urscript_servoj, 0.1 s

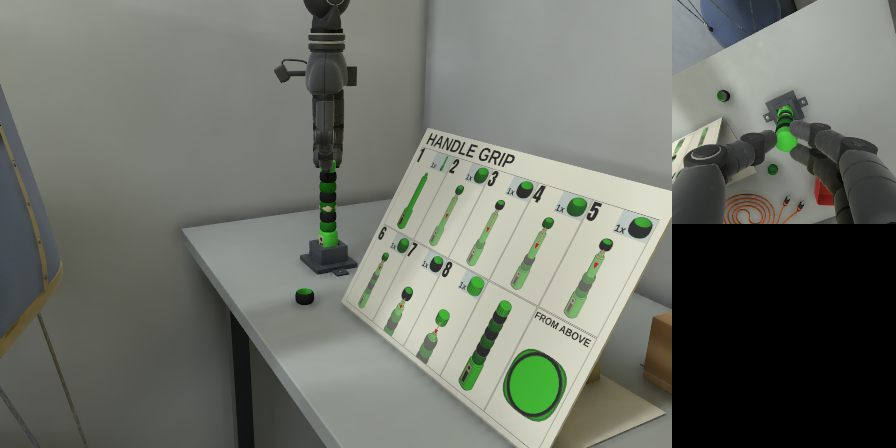R joints 129 -6 -108 100 -61 35 115, 586 271 197, -1 -1 -100, 12 99 -1, 14, tips 0 -19 175, 15 15 177, -15 18 177. Torso joints 545. Camera 521 -776 431, 7 94 -32, 100 -8 0
servoj([2.2520, -0.0997, -1.8836, 1.7443, -1.0670, 0.6044, 2.0138])
rq_move(232)
set_thumb([0.000, -0.019, 0.175])
set_index([0.015, 0.015, 0.177])
set_middle([-0.015, 0.018, 0.177])
set_torso([0.545])

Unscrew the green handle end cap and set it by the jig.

servoj([2.3002, -0.1101, -1.9390, 1.7533, -0.9754, 0.6316, 1.6090])
rq_move(255)
set_thumb([0.000, 0.003, 0.165])
set_index([0.015, 0.000, 0.171])
set_middle([-0.015, 0.000, 0.170])
